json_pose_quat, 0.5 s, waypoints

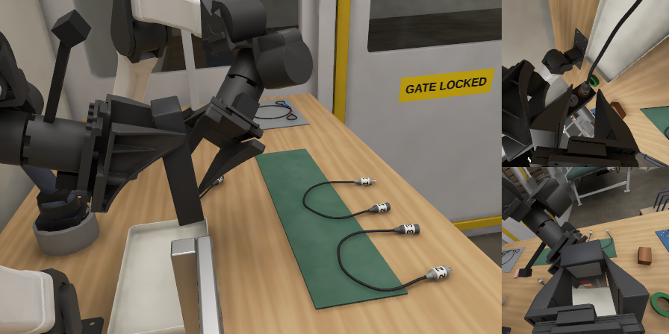R 222 -176 1101, 92 15 -35, 13 -99 -9, 55. L 228 -125 1003, -51 -61 -61, 75 4 -66, 42. Camera 257 -609 1255, 11 89 -45, 99 -15 -6
{"right": {"position": [0.222, -0.176, 1.101], "rotation": [0.074, -0.823, -0.026, -0.563], "gripper": 0.055}, "left": {"position": [0.228, -0.125, 1.003], "rotation": [0.024, -0.536, -0.719, 0.442], "gripper": 0.042}}

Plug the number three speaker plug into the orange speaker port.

{"right": {"position": [0.221, -0.175, 1.092], "rotation": [0.082, -0.836, -0.010, -0.542], "gripper": 0.051}, "left": {"position": [0.239, -0.109, 1.019], "rotation": [0.020, -0.540, -0.716, 0.441]}}
